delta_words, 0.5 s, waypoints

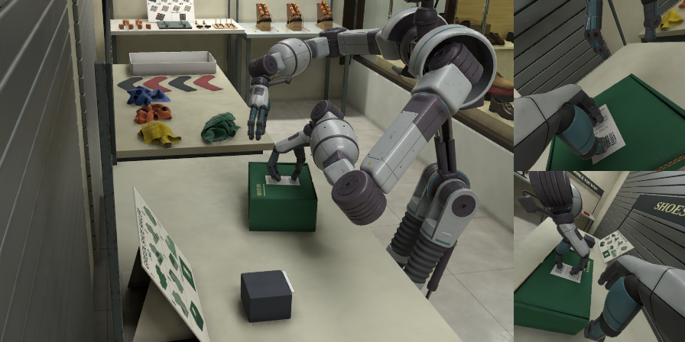R 27 714 2124, -3 99 -15, -21 -16 -97, 87, tips 22 4 154, 30 112 154, 5 111 154. L 121 812 1968, -3 100 1, 100 3 3, 34, tips 21 -31 153, 30 -85 154, 5 -85 154. Base. Camera 945, 1 38 93, 100 -3 0

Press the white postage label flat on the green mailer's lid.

R left 1 open 1t500500500i500500501m500500500 L left 1 up 29 near 12 cw 5 tipleft 1 open 21t501512500i500487500m500489500
